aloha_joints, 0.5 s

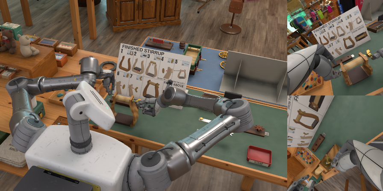R joints 88 57 -101 99 -47 27 -68, 604 8 155, 0 98 -18, 21 -17 -96, 0, tips 18 47 133, 18 60 135, 7 49 68, -11 47 60. L joints 59 57 -46 129 53 -88 80, 617 159 192, 0 -17 -98, -100 -3 0, 12, tips 15 -30 135, 17 -70 135, 7 -47 81, -11 -43 71. Torso joints 723. Base. Camera -523 -393 1183, 74 24 -63, 34 -94 3
[1.024, 1.004, -0.807, 2.256, 0.916, -1.543, 1.403, 0.12, 0.015, -0.030, 0.135, 0.017, -0.070, 0.135, 0.007, -0.047, 0.081, -0.011, -0.043, 0.071, 1.540, 0.997, -1.758, 1.730, -0.822, 0.472, -1.189, 0.00, 0.018, 0.047, 0.133, 0.018, 0.060, 0.135, 0.007, 0.049, 0.068, -0.011, 0.047, 0.060, 0.723, 0.000, 0.000, 0.000]

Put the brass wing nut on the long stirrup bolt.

[1.024, 1.004, -0.807, 2.256, 0.916, -1.543, 1.403, 0.12, 0.015, -0.031, 0.134, 0.016, -0.070, 0.135, 0.007, -0.047, 0.080, -0.011, -0.043, 0.072, 1.556, 0.980, -1.770, 1.732, -0.833, 0.460, -1.163, 0.00, 0.019, 0.083, 0.112, 0.028, 0.012, 0.100, 0.007, 0.048, 0.068, -0.011, 0.046, 0.060, 0.723, 0.000, 0.000, 0.000]
